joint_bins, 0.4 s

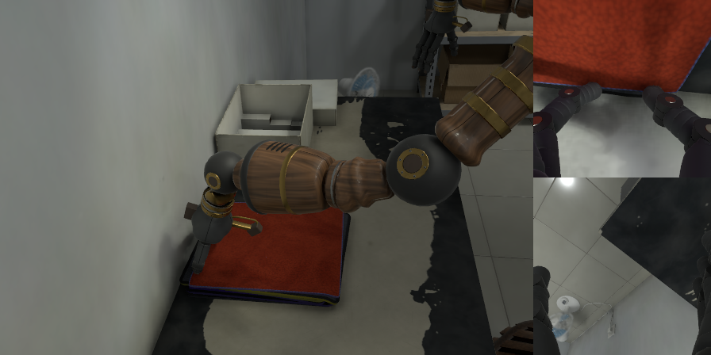R joints 48 0 47 0 -95 -90, 699 -237 888, 0 0 -100, 0 100 0, 126, tips 0 -75 145, 23 74 147, 0 74 147, -23 74 147. L joints 15 43 55 35 -60 -65, 521 687 790, 26 23 -94, -72 70 -2, 36, tips 0 27 145, 23 -100 131, 0 -26 147, -23 -100 131. Torso joints 832. Camera -187 958 1511, 69 -43 -58, -58 -81 -8

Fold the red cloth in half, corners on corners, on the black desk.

128 128 127 128 128 128 255 128 128 128 128 128 128 128 128 128 128 128 128 133 124 117 126 134 123 73 128 128 128 128 128 128 128 128 128 128 128 128 128
